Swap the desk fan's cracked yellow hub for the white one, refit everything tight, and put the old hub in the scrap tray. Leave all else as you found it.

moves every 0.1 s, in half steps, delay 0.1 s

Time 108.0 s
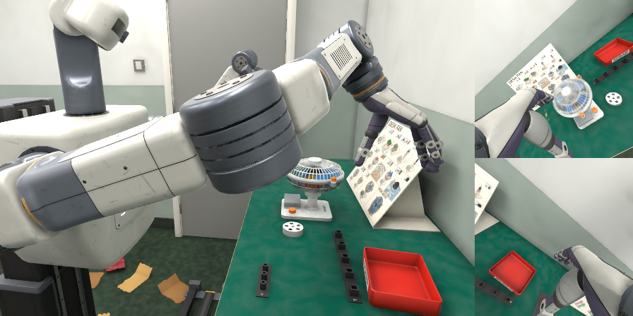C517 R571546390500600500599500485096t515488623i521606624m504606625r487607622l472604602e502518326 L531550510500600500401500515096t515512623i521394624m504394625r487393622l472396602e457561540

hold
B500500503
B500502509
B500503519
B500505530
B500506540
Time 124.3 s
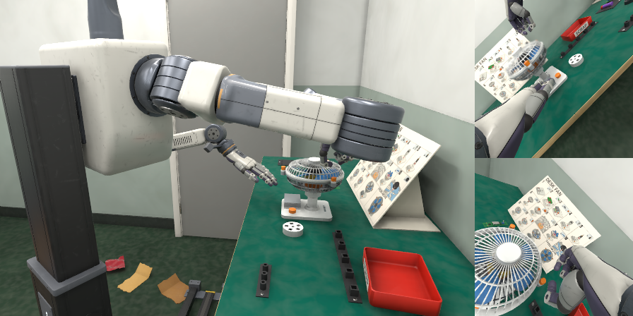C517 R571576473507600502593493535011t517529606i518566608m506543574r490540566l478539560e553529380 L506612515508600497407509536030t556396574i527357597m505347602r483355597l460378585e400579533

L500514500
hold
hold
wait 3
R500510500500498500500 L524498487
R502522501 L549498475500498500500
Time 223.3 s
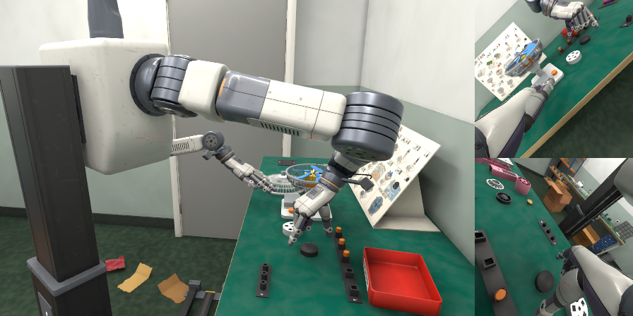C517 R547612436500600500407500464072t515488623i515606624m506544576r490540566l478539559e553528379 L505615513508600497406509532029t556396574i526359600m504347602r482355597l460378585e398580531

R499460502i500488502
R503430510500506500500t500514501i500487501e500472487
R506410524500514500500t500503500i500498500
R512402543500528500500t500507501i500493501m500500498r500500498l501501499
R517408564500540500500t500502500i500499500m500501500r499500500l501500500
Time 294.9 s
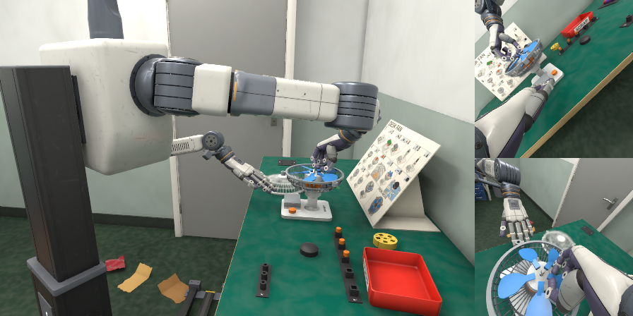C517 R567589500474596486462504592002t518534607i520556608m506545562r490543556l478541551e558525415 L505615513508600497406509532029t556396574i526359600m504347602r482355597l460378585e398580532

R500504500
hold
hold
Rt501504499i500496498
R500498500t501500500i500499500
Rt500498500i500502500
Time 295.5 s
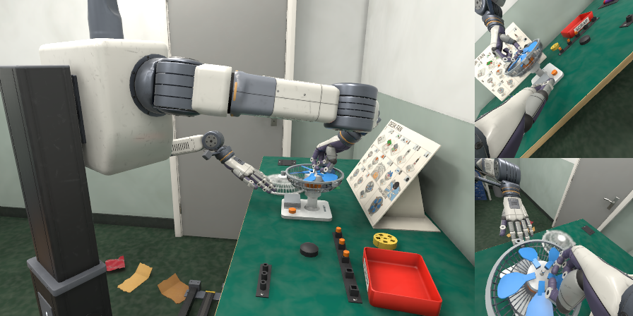C517 R567590500474596486462504592002t519534607i520556608m506545562r490543556l478541551e558525415 L505615513508600497406509532029t556396574i526359600m504347602r482355597l460378585e398580532

R500494500t500495500i500505500
R500478500t499493501i499509500m500499503r500499502l500499502
R500460500t499498500i498507500m500499506r500499504l500499504
R500452500l500499503
R500458500i499501499m500500506r500499506l501499505
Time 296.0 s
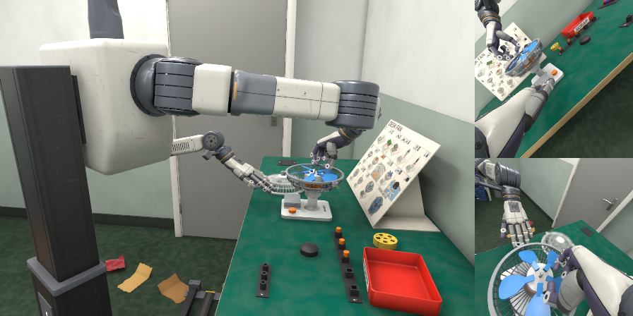C517 R567585500474596486462504592011t518528607i519564608m506544567r490542559l478540554e558524414 L505615513508600497406509532029t556396574i526359600m504347602r482355597l460378585e398580531

R500476500i499500499m500500506
Rm500499505r500499505l501499504
Rr500500502
Rr500500502
R500500500m500500501
Ri500501502
Rt500493508i499509511m499501512
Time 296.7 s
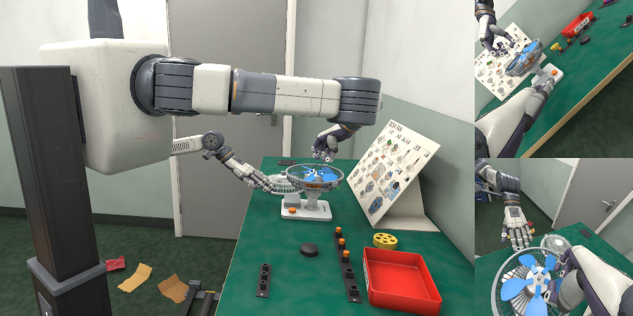C517 R567581500474596486462504592009t518530607i518565608m506543574r490540566l479539559e558522413 L505615513508600497406509532029t556396574i526359600m504347602r482355597l460378585e398580531

Rt500478516i501524517m499511532
Rt498465516i504535514m498540547
Rt499467508i503530505m501560538
Rt498480500i503515499m501545518
Rt499491498i504505499m502528502
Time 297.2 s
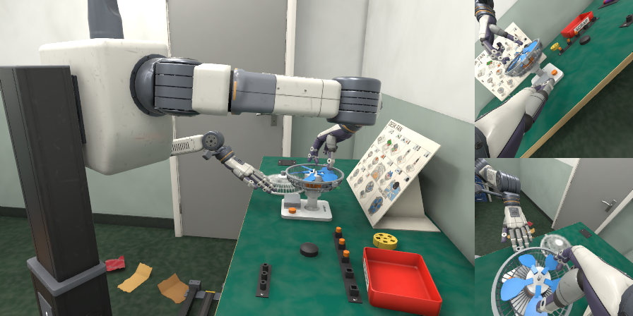C517 R567581500474596486462504592088t517493625i520603625m505589626r490540566l479539559e558522413 L505615513508600497406509532029t556396574i526359600m504347602r482355597l460378585e398580531

hold
hold
R501496498t499501501i501499501m500499500
R497478490501496498500t499512501i500488500m500488500
R492462476503488497500
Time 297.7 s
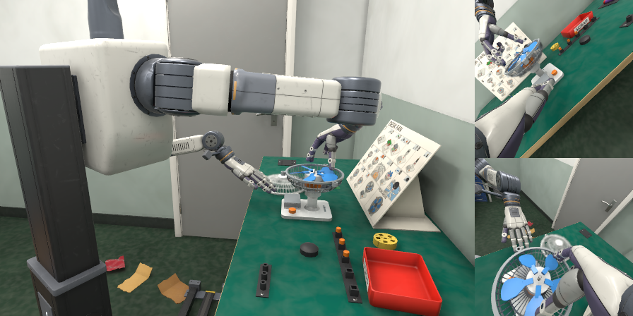C517 R567581500474596486462504592096t515488623i524603625m507604625r490540566l479539559e558522413 L505615513508600497406509532029t556396574i526359600m504347602r482355597l460378585e398580531

R481464442505472493500t500514501i500489500m500488500
R470480408508458490500i500495500m500488500e501484422
R463498386509450488500i500494500m500495500e498488412
R461508379510446489500t500503498i500495500m500495500e492494406
R461520379510444491500t500498500i500498500e487498408
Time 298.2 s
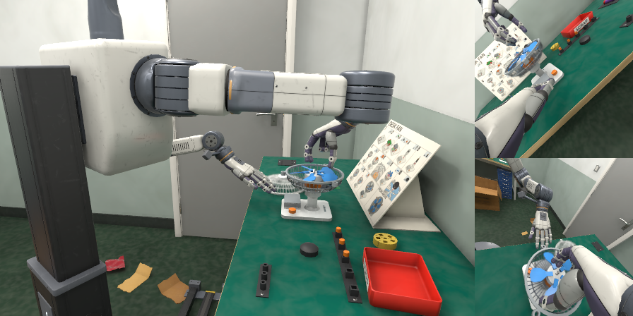C517 R561576480487598486435503576067t515505624i524586625m506587625r490540566l479539559e558518395 L505614513508600497406509532029t556396574i526359600m504347602r482355597l460378585e398580531

R462528382511446493500t500504500i500496500m500494499r500500499l500500499
R463536384513446494500t500502500i500499500m500499500r501500500l501500500
R465544387512448496500t500508500i500497500m500498500r500500499l500500499
R467556392512450496500t500503500i500501500m500502501r500500501l500500501
R469568397511454498500t500503500i500498500m500499500r499500500
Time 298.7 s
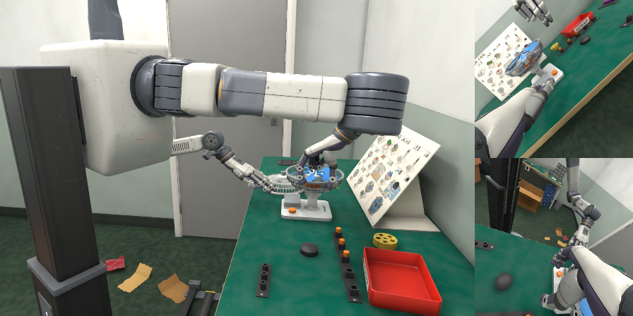C517 R553584454498600493409501542058t515510625i524583625m506583625r490540565l478539559e553519376 L505615513508600497406509532029t556396574i526359600m504347602r482355597l460378585e399581532

R472582407511458498500t500499500i500501500m500501500r500500501
R476592421509464499500
R483596443507472498500
R488592462504482499500e501512504
R496578482
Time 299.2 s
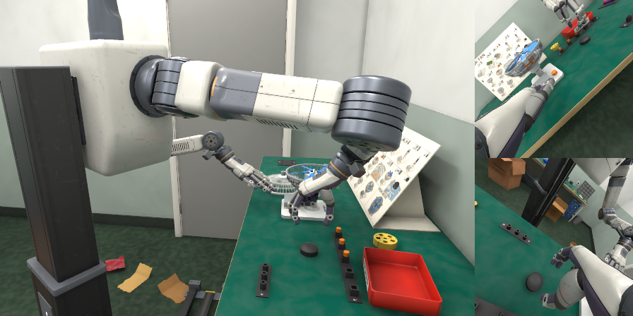C517 R548605437500600500401500517060t515509625i524584625m506584625r490540566l478539560e550522368 L505615513508600497406509532029t556396574i526359600m504347602r482355597l460378585e399581532

R497558490500496500500
R501532498
hold
hold
hold
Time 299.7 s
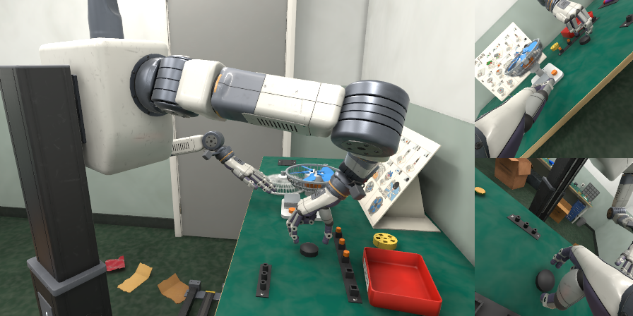C517 R547613436500600500401500515060t515509625i524584625m506584625r490540566l478539560e550524371 L505615513508600497406509532029t556396574i526359600m504347602r482355597l460378585e398580531

hold
R500500500
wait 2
R499508502
R499518504
R499528504
R497532501
R497526501
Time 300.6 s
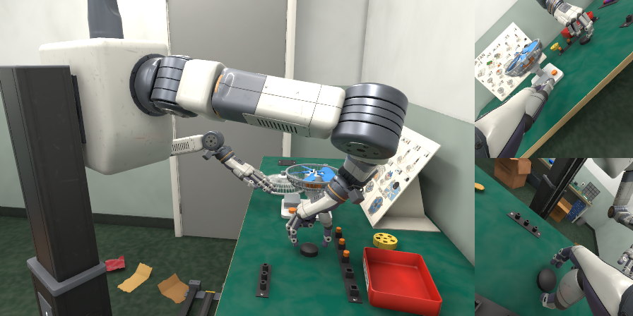C517 R547617437500600500401500515060t515509625i524584625m506584625r490540566l478539560e551525373 L505615513508600497406509532029t556396574i526359600m504347602r482355597l460378585e398580531

R500520500502500501500
R500510500
hold
hold
Rt500505500i500494500m500494500
Rt500511500i500488500m500488500
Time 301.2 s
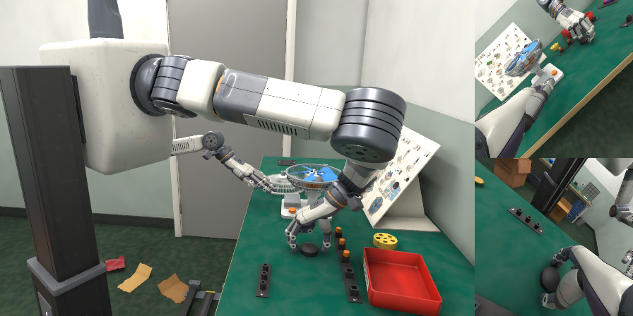C517 R547620437500600500401500515060t515509625i524584625m506584625r490540566l478539560e551526373 L505615513508600497406509532029t556396574i526359600m504347602r482355597l460378585e398580531

Rt500511500i500488500m500488500
Rt500511500i500488500m500488500
Rt500501500i500499500m500500499
Rt501507498i499499499m500499498r500500498l501500498
Rt501513497i499498499m500498498r500500497
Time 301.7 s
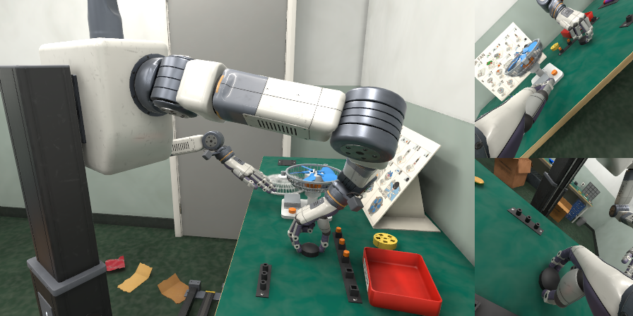C517 R547620437500600500401500515043t515516625i524574626m507574626r490540566l478539560e551526373 L505615513508600497406509532029t556396574i526359600m504347602r482355597l460378585e398580531

Rt501513498i499495499m500495499l501500497
R500496500t501512498i500492499m500493499r500500497
R500472500m499492499r500500497l501500497
R501440503500498500500t501512498r500500497
R504406512500496500500r500500497l501501498
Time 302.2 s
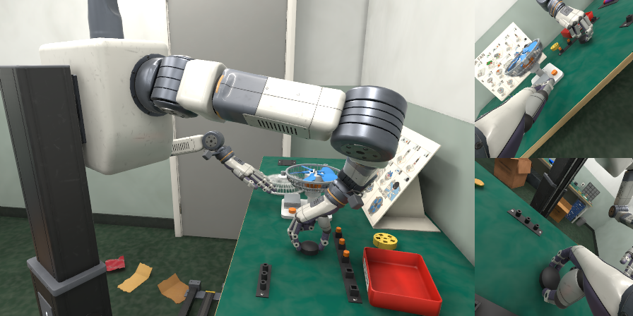C517 R547615437500600500401500515041t515518624i524574625m506573625r490540561l479539555e551525372 L505615513508600497406509532029t556396574i526359600m504347602r482355597l460378585e398580531

R506390524500492500500i499493499m500494498r500500497l500500498
R510384542500488500500
R512390560500484500500r500501497l500500498e519480537
R518400579500478500500
R522410591498474499500
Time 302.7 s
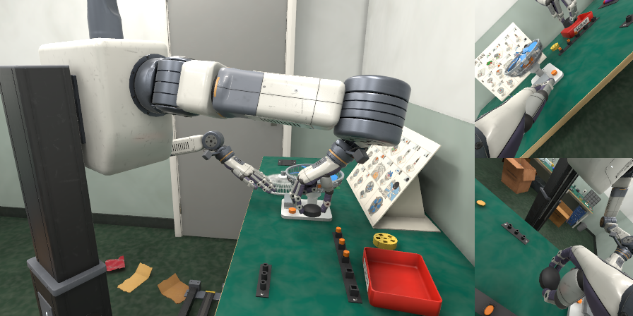C517 R549592445500600501400500507041t515518624i524574625m506573625r490541558l479539553e551521372 L505615513508600497406509532029t556396574i526359600m504347602r482355597l460378585e398580531

R524424603497470501500r499501499l500501499
R524436609500468500500
R528450617500466500500
R529458619500464500500r500502499l500501499e510488646
R528470621498464499500
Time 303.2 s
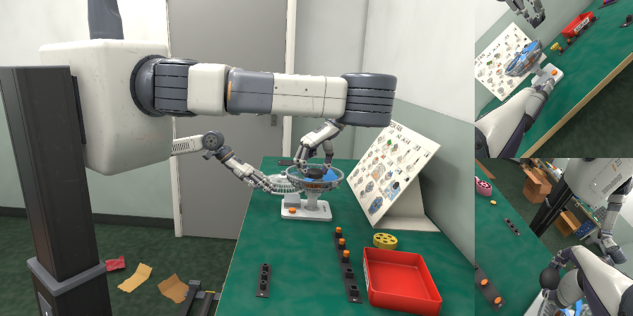C517 R555576470500600500402500481041t515518624i524574625m506573625r490542557l478540551e558519398 L505615513508600497406509532029t556396574i526359600m504347602r482355597l460378585e399580532

R528480621501464498500
R527498614501468498500
R523512600501472498500
R513530562501482498500
R505538527
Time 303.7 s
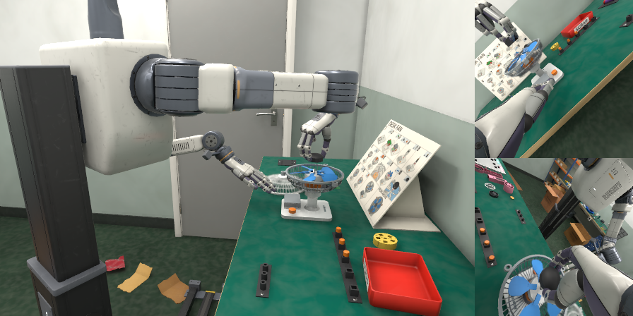C517 R561574496499600500410499457041t515518624i524574625m506573625r490543556l478541551e555519433 L505615513508600497406509532029t556396574i526359600m504347602r482355597l460378585e398580531

R504530501
hold
R501504498500500500500
hold
hold
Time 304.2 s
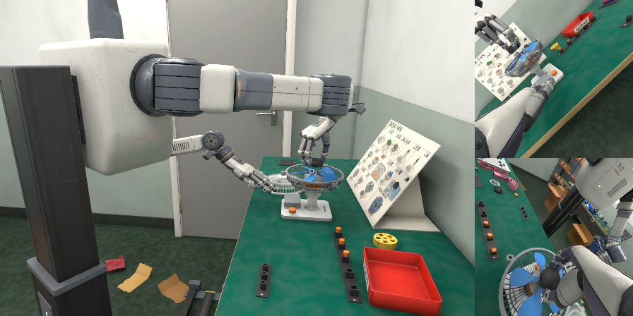C517 R561578497500600500411500455041t515518624i524574625m506573625r490543556l478541551e552521439 L505615513508600497406509532029t556396574i526359600m504347602r482355597l460378585e398580531

hold
hold
hold
hold
hold
hold
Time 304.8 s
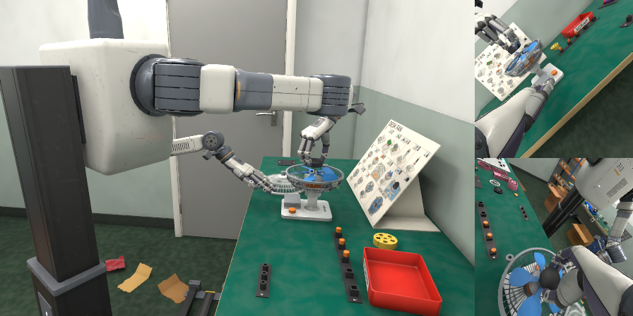C517 R561578497500600500411500455041t515518624i524574625m506573625r490543556l478541551e552521439 L505615513508600497406509532029t556396574i526359600m504347602r482355597l460378585e398580531

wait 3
R500506500
R500514500
R500514500e499500502
hold
hold
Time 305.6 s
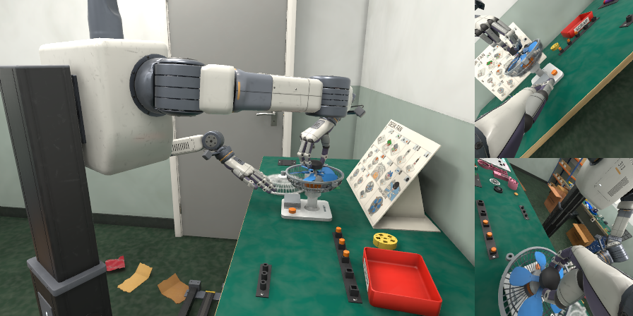C517 R561580497500600500411500455041t515518624i524574625m506573625r490543556l478541551e552521439 L505615513508600497406509532029t556396574i526359600m504347602r482355597l460378585e398580532

hold
hold
R500504500
R500508500
R500510500
R500510500t500513498i499492498
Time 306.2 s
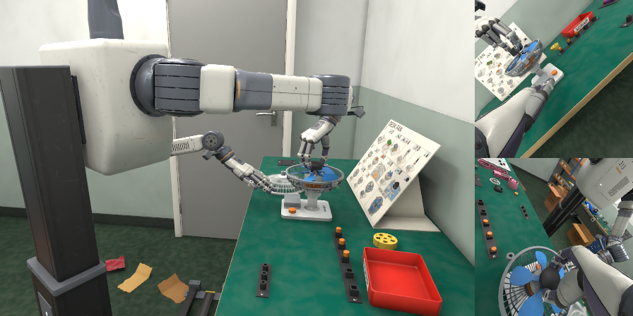C517 R561581497500600500411500455041t515518624i524574625m506573625r490543556l478541551e552522439 L505615513508600497406509532029t556396574i526359600m504347602r482355597l460378585e399580532

R500510500
R500510500
hold
R500504500
hold
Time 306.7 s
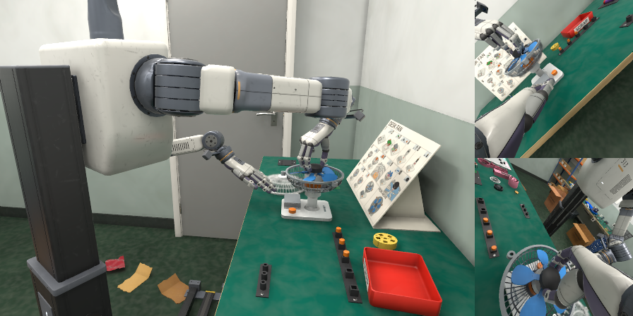C517 R561583497500600500411500455041t514518624i524574625m506573625r490543556l478541551e552523439 L505615513508600497406509532029t556396574i526359600m504347602r482355597l460378585e399580532

R500500500
hold
R500502500500520500500
R500502500500556500500
R502504501500590500500
R503504499500604500500
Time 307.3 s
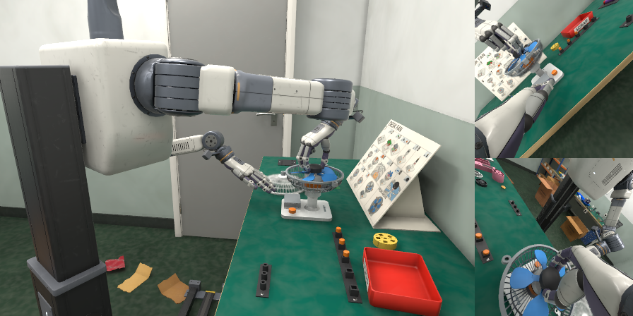C517 R561583497500600500401500483040t514518624i524573625m506573625r490543556l478541551e554524433 L505615513508600497406509532029t556396574i526359600m504347602r482355597l460378585e398580532

R502504501500608500500
R502504501500608500500
R502502501500610500500
R503502499503608499500t503513498i498493499
R503504499503608499500
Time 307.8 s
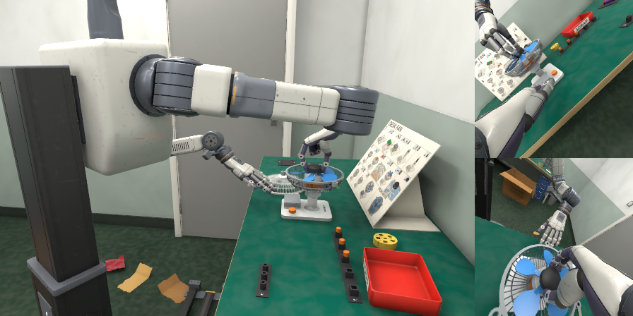C517 R562584497500600499423501564040t514518624i524573625m506573625r490543556l478541551e558526409 L505615513508600497406509532029t556396574i526359600m504347602r482355597l460378585e398580532

R503504499503602499500
R502502501502572501500
hold
R502504501500510500500
hold
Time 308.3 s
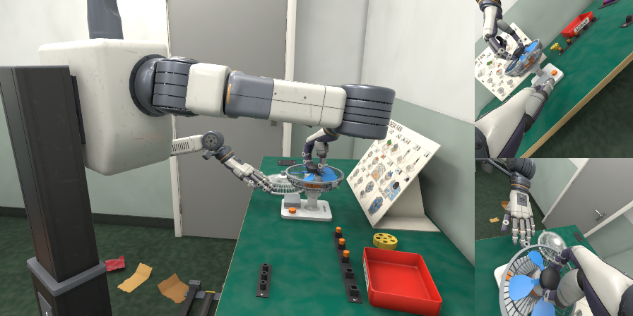C517 R562584497500600500463500593041t515518624i523574625m506573625r490543556l478541551e558524397 L505615513508600497406509532029t556396574i526359600m504347602r482355597l460378585e398580532

R500502500
hold
hold
R500504500500528500500e500484487
R501504498500560500500
R501502498500582500500t500513498m501495499
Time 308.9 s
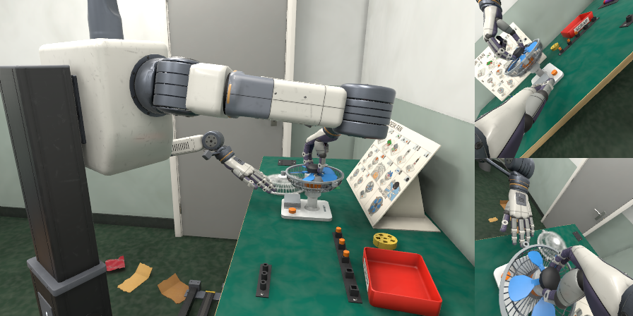C517 R562584497500600500472500596041t515518624i523574625m506573625r490543556l478541551e558522395 L505615513508600497406509532029t556396574i526359600m504347602r482355597l460378585e399580532

R501504498500582500500
R502504501500582500500
R502504501500584500500
R502504501500592500500
R500504500500600500500
